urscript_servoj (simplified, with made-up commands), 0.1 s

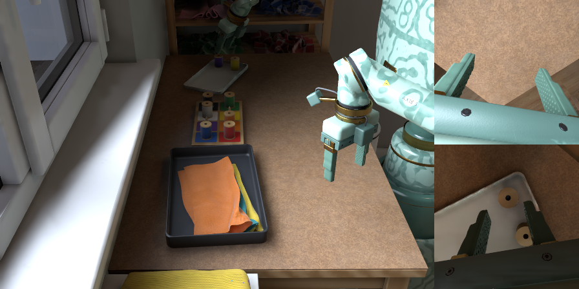R joints 88 71 -125 85 -137 49 -102, 445 -574 84, 29 -33 -90, -77 -64 -1, 45. L joints 29 46 -42 120 98 -129 31, 359 243 127, -1 1 -100, -92 -40 0, 80. Torso joints 394. Base. Camera 761 990 715, -15 -83 -54, -98 20 -3
right: servoj([1.5342, 1.2421, -2.1873, 1.4867, -2.3986, 0.8517, -1.7855])
right: rq_move(152)
left: servoj([0.5142, 0.7997, -0.7378, 2.1017, 1.7066, -2.2471, 0.5477])
left: rq_move(70)
set_torso([0.394])
set_base([0.000, 0.000, 0.0000])

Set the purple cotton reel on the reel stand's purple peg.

right: servoj([1.4761, 1.1979, -2.1783, 1.3890, -2.3417, 0.7796, -1.7881])
set_base([0.000, 0.000, 0.0002])
